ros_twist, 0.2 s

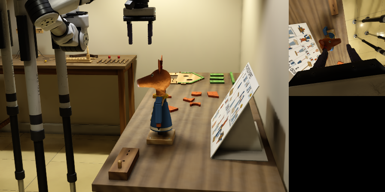R 548 -140 391, 0 -2 -100, -100 -1 0, 60. Base. Camera 845 -1643 594, -18 95 -26, 98 18 -2

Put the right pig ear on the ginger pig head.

finished: true
